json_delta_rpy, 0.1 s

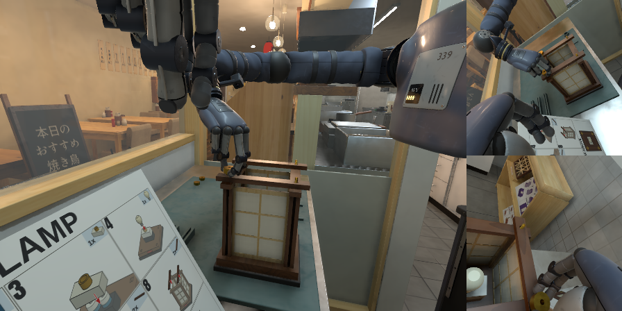R 509 58 240, 0 -1 -100, -67 74 -1, 17, tips 15 30 124, 24 62 126, 5 62 125, -9 41 57, -21 41 52. L 521 369 384, 0 0 -100, 0 100 0, 20, tips 15 -29 124, 24 -65 125, 6 -64 125, -10 -40 66, -21 -39 60. Base. Camera 482 520 380, 4 -97 -24, -100 -5 2

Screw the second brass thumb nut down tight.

{"right": {"rotation": {"roll": 0.0, "pitch": -0.1, "yaw": -10.9}, "grip": 0.03, "ring": {"ring_x": -1.0, "ring_y": 0.7, "ring_z": -0.7}}}
